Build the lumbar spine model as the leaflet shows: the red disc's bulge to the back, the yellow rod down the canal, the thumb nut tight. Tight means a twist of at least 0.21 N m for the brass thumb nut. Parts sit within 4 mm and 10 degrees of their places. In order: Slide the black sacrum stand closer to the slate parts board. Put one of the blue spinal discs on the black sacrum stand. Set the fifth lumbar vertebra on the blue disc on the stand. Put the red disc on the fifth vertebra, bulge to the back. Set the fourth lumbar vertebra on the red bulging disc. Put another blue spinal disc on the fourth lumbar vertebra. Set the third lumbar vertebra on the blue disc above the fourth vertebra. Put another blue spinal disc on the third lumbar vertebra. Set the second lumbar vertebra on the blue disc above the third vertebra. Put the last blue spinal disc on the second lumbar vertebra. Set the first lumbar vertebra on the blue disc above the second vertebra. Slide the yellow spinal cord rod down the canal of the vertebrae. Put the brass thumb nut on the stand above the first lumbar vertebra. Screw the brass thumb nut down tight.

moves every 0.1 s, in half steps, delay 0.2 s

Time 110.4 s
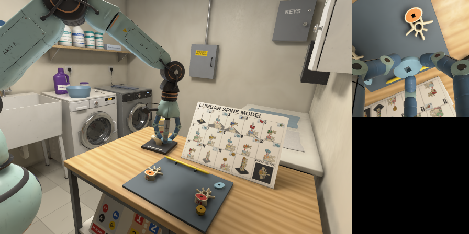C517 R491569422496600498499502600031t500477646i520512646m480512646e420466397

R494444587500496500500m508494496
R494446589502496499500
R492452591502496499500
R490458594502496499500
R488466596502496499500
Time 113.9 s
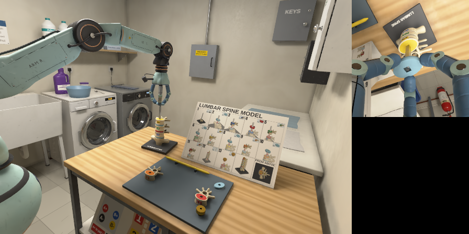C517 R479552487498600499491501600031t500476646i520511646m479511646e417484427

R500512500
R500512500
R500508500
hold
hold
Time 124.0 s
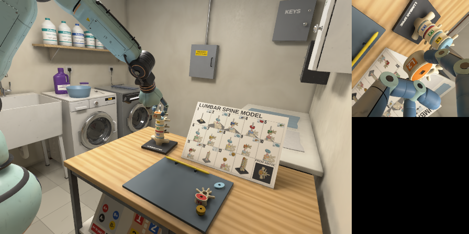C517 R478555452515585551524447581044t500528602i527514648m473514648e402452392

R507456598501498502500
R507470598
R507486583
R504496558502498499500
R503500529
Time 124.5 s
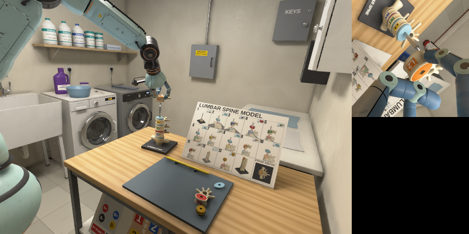C517 R479543477514585551522447582044t500528602i527514648m473514648e402455400

R501500509
hold
hold
hold
R501504497
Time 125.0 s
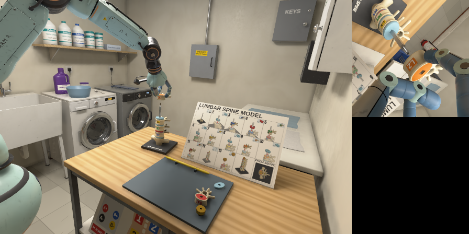C517 R480543483514585552522447582044t500528602i527514648m473514648e404457404

R501508497
R499510498
R498510497
R498510497
R501510497502500499500
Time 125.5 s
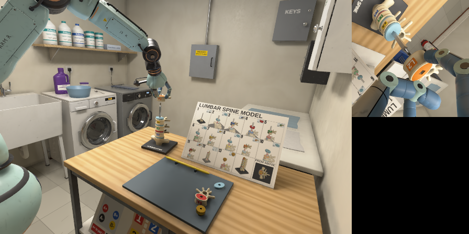C517 R480545482514585552522447582044t500528602i527514648m473514648e404457404

R500510500
R500508500
R500506500
R500506500
R500506500
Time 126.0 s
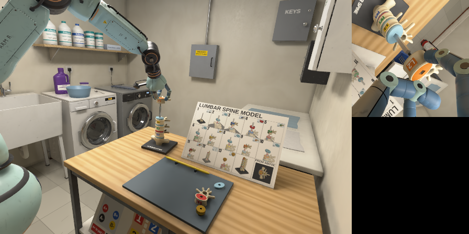C517 R479547482514584552521446581044t500528602i527514648m473514648e404458404

R500508500
R500508500
R500510500
R500510500
R500510500
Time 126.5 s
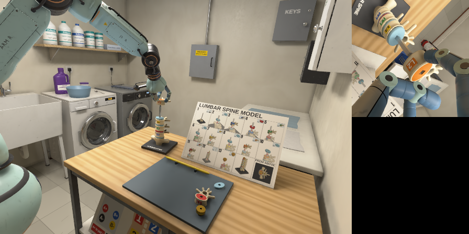C517 R480549482514584552521446581044t500528602i527514648m473514648e405458405

R499510498
R499510498
R500510500
R500510500
R500506500
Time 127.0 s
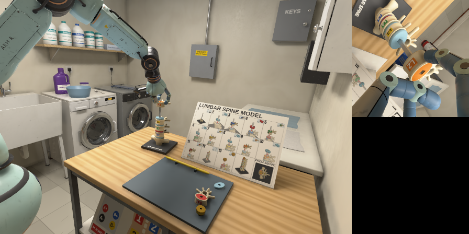C517 R479552482514584552521446581044t500528602i527514648m473514648e406459405

hold
hold
hold
R500520500
R500540500
R500554500
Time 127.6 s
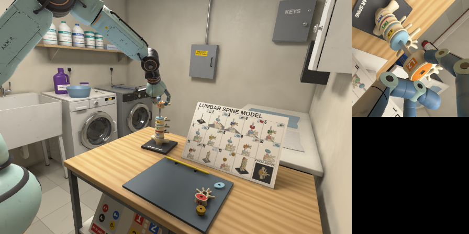C517 R479553482514584552521446581044t500528602i527514648m473514648e406459406

R502552499
R502540499
R500524500
R500510500
hold
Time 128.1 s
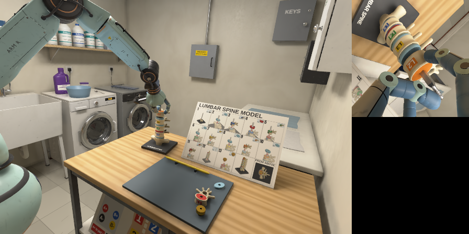C517 R479565482514584552521446581044t500528602i527514648m473514648e410463409

hold
Ri509505500m491505500
hold
Ri509506500m491505500
Ri507505500m493504500
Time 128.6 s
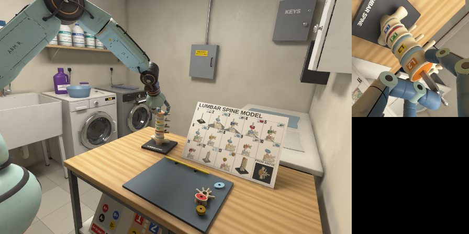C517 R479567482514584552521446581048t500528602i530516648m470516647e411464409

R500502500i502502499m498502499
Ri500501499m500501499
Ri498500499
Rm501501500
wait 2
R497498485496498501500
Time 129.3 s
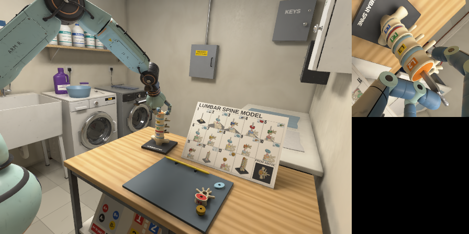C517 R479567482514584552521446581058t500528602i536521646m464521647e411464409

R496500466491496501500
R506506445486494505500
R518516427480492506500
R539526422475492505500
R556534427473492504500
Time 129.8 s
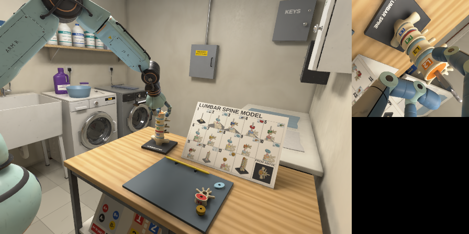C517 R480568473511588546519453586058t500528602i536521646m464521647e411463407

R564538431473492504500
R566538430472492505500
R566538430472494505500
R565536433473494504500
R563536429472494502500
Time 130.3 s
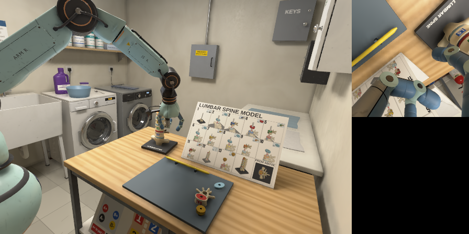C517 R495577452503597524514476596058t500528602i536521646m464521647e423471405

R560534432472496502500
R550528446478496500500
R534520464486498500500
R516510481493500500500
hold
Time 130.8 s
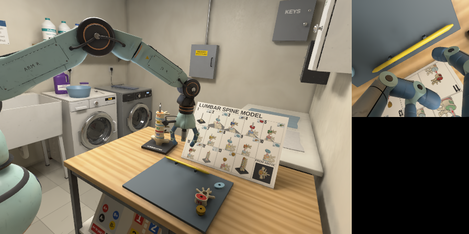C517 R510586434500600502510498599058t500528602i536521646m464521647e435486404

hold
hold
hold
hold
B500496500
B499490500
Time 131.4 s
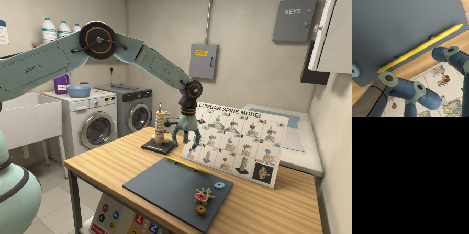C517 R512587433500600500510500599058t500528602i536521646m464521647e437489404

B498482500
B497476500
B496471500
B496468500
B496467500
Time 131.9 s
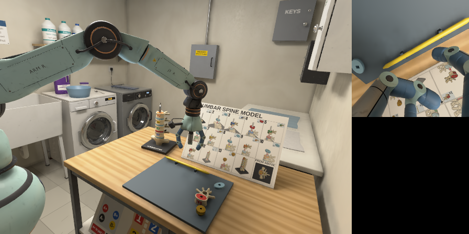C517 R517587430500600500510500599058t500528602i536521646m464521647e443489401

B496468499
B497470499
B497474500
B497479500
B498486500
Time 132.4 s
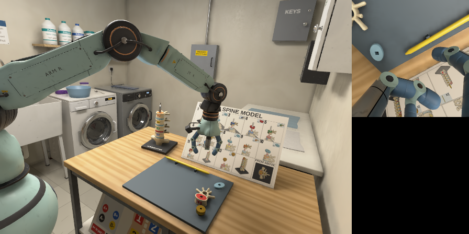C517 R533587420500600500510500599058t500528602i536521646m464521647e458489392

B499493500
hold
hold
hold
hold
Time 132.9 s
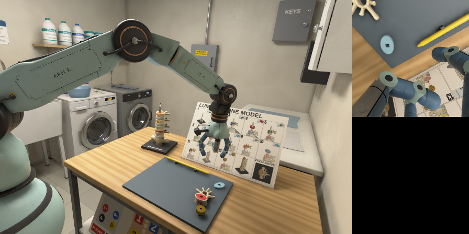C517 R539587417500600500510500599058t500528602i536521646m464521647e464489388

hold
hold
hold
hold
hold
R506510491
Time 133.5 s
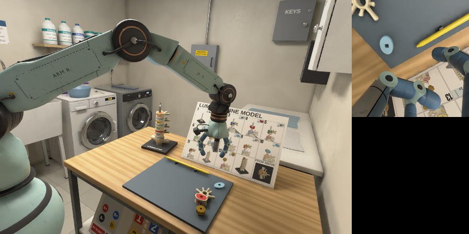C517 R538587417500600500510500599058t500528602i536521646m464521647e464489389

R514522478
R525536463
R531546454
R530542455
R522532465500498500500
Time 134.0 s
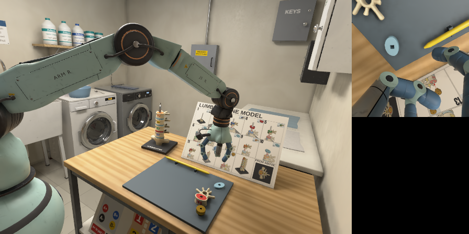C517 R541591413500600500510500599058t500528602i536521646m464521647e466492387

R512518479
hold
hold
hold
R499518503t500474531i492495500m508495500
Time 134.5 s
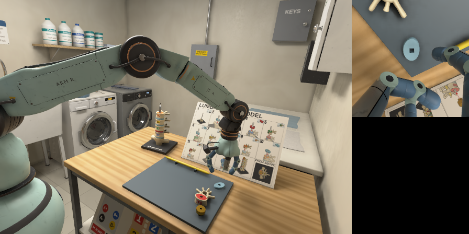C517 R546598405499600500510500600058t500528602i536521646m464521647e471498383

R499534503t500445543
R501540502499498498500t500448535
R501540502
R499536503t500487503i499500500
R501526502t500494501
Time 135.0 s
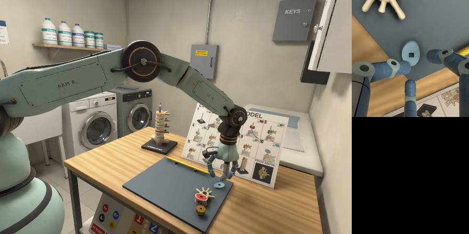C517 R547604406500600500509500600040t500483643i529516646m471517647e472501384

R500514500
R500504500t500498500
Rt500499500
hold
Rt500505500i495497500m505497500
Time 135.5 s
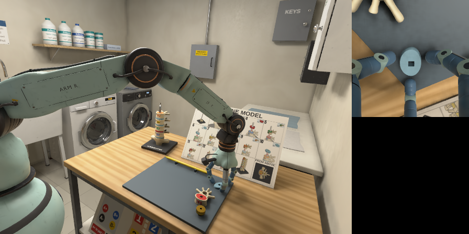C517 R546610406500600500509500600048t500468646i528516646m472516647e473505385

Rt500511500i490494500m510494500
Rt500511500i490494500m510494500
Rt500503500i498499500m502499500
Rt500502499i495497498m504498498
Rt500506497i491495496m509495496
Rt500508497i489493495m511494495
Rm510495495
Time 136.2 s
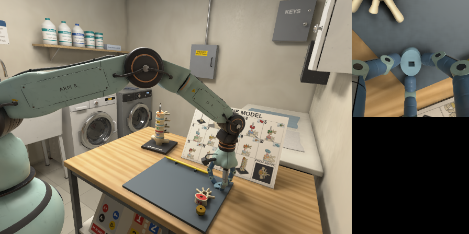C517 R546610406500600500509500600032t500477646i521512647m479512646e473505384

Rt500504498i494496497m505497497
Rm505497498
hold
hold
R499486503500504500500
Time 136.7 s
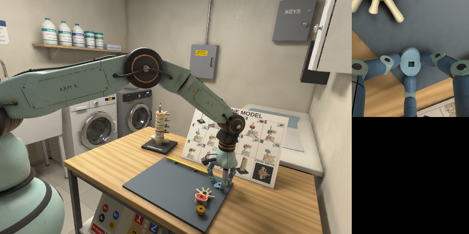C517 R546610406500600500509500600031t500476646i521512646m480511646e473505385

R496468505500508500500
R486446519500512500500
R475432534499516503500
R465428551499520503500
R456434562498522501500
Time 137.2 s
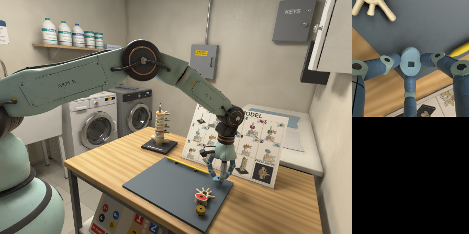C517 R545601409500600500516500599031t500476646i521512646m480511646e471500385

R452438567498522501500t500506498i493494497m507496497
R450440569499522503500t500505498i494495497m506497498
R451442570499522503500t500506498i493494497m507496498
R450442569500520500500t500507497i491494496m508496497
R449442570500520500500t500508497
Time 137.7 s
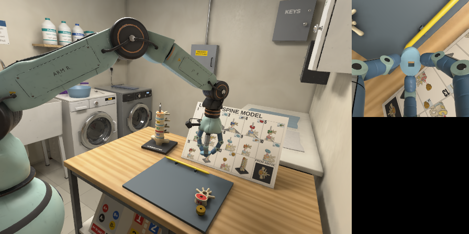C517 R532584426499600499536501593031t500476646i521512646m480511646e461487392

R449444567499522503500t500506498i492495497m506497497
R450446569501522502500t500505498i494495497m505497498
R447446571500522500500t500506498i492495497m506496498
R444446570500522500500t500505498i494495497m505497498
R444450570500520500500
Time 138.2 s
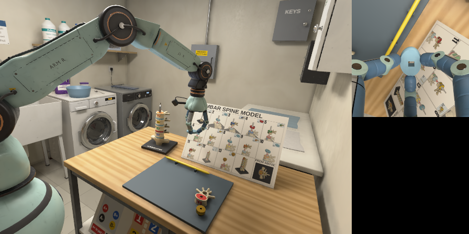C517 R518568445499600499554501584031t500476646i521511646m480511646e451479399

R443450572501520502500t500506498i493495497
R441452573501522502500m506496497
R439454574500522500500
R439456574500522500500t500507497i492494496m507496497
R441458573502522499500t500506498i493495497m505497498
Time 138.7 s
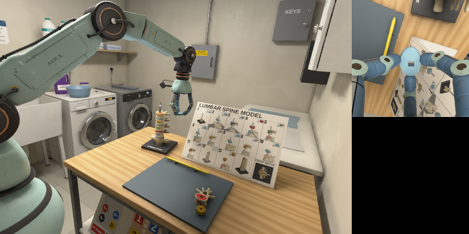C517 R503555465499600499570501572031t500476646i521511646m480511646e441475406

R445460568502520499500t500505498i494496497m504498498
R455470551500514500500t500506498i493495497m505497498
R469480536501510502500t500505498i494496498m504497498
R485492517t500506498i494495497m505497498
hold
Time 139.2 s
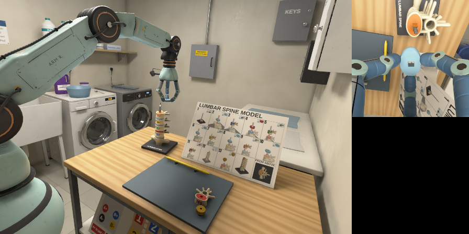C517 R488545482500600500581500559031t500476646i521511646m480511646e434476413

Rt500505498m504497498
hold
R498502501
R489508505498500501500
R478514510
R475518513498500501500
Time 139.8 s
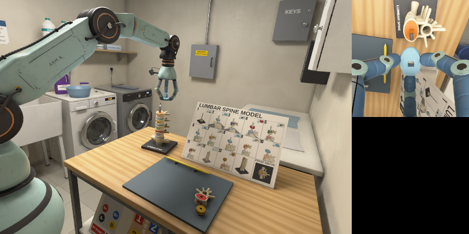C517 R487544483500600500582500558031t500476646i521511646m480511646e433477414

R476516512498500501500
R486510507
hold
hold
hold
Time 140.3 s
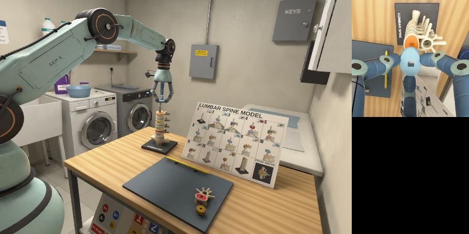C517 R482548486499600499582502557031t500476646i521511646m480511646e431477416

R500502500
R500506500497500499500
R500508500
R500508500
R500506500
R500506500
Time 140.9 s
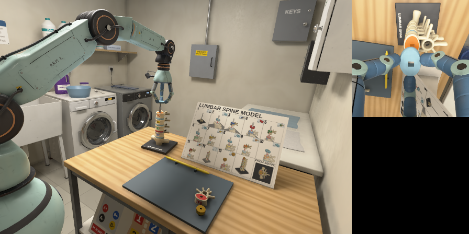C517 R482549486499600498582502557031t500476646i521511646m480511646e432478417

R500508500
R500510500
R500512500
R500512500
R500512500
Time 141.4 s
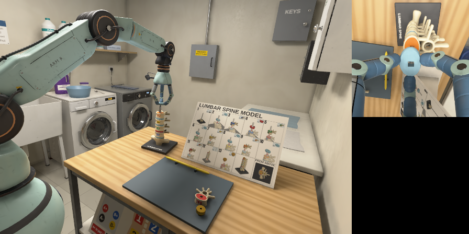C517 R482551486499600498582502557031t500476646i521511646m480511646e432478417

R500510500t500506498i495495498m504498499
R500512500
R500512500
R502510499
R502496499t500507497i493495497m504497498
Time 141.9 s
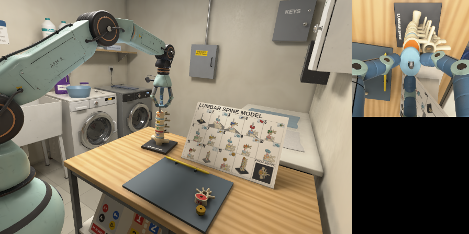C517 R482554486499600498582502558031t500476646i521511646m480511646e432479417

hold
R500496500
hold
hold
hold
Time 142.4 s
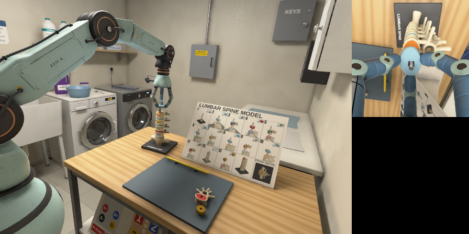C517 R482554486499600498582502557031t500476646i521511646m480511646e432479417

R502502499
R500506500
R500512500
R500518500t500508497i492494496m505496498
R500524500
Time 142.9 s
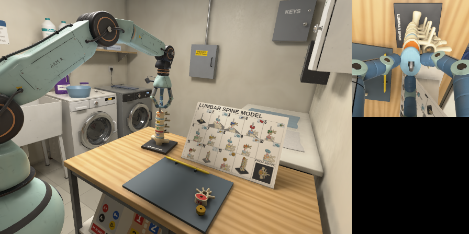C517 R482555486499600498582502557031t500477646i521511646m480511646e432479417

R500528500i491493496m506496498
R502524499
R502516499
hold
R500502500
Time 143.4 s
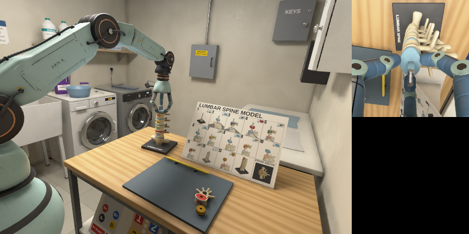C517 R482561486499600497582502557031t500476646i521511646m480511646e432480418

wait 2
Rt500506498i493495497m505497498
Rt500502499i498498499m502499499
Rt500499500i501500500m499501500
Rt500497500i503502500m497502500
Rt500495500i504502500m495502500
Rt500493500i506504500m493504500
Rt500495501i504503501
hold
